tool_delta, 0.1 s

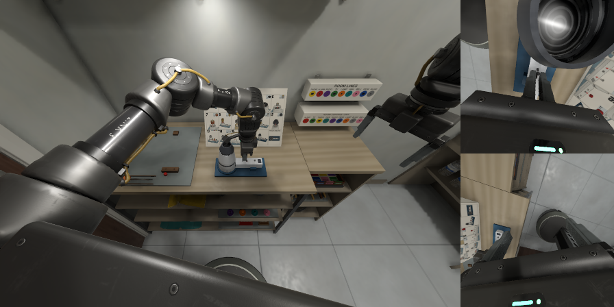R 396 299 281, 0 100 0, 52 0 -86, 110. L 65 556 455, 0 100 0, -1 0 100, 8. Base. Camera 640, 0 76 65, 100 0 0

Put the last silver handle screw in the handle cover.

L501500502500500500499 B500500500
